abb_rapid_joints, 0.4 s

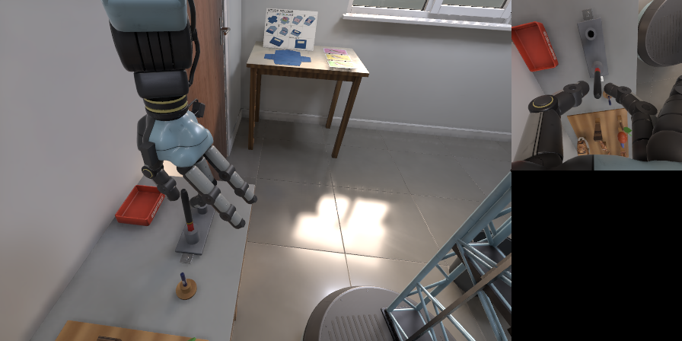R joints -22 75 -45 106 86 43 128, 649 -139 999, 0 0 -100, -92 40 0, 24, tips 0 -25 176, 30 125 157, 0 23 178, -30 125 157. Torso joints 872. Camera 551 212 1353, -8 -76 -64, -100 7 4
MoveAbsJ [-22.3,75.4,-44.9,105.8,85.6,43.2,128.0], vmax, fine, tool0;
g_MoveTo 24.3;
Set_thumb [0.0,-24.9,176.0];
Set_index [30.3,124.8,157.0];
Set_middle [0.0,22.7,177.9];
Set_ring [-30.3,124.7,157.0];
Set_torso [872.4];

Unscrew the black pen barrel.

MoveAbsJ [-22.2,75.4,-44.9,105.7,85.6,43.2,131.3], vmax, fine, tool0;
g_MoveTo 22.3;
Set_thumb [0.0,-22.9,176.0];
Set_index [30.3,124.8,157.2];
Set_middle [0.0,21.7,177.9];
Set_ring [-30.3,124.7,157.2];
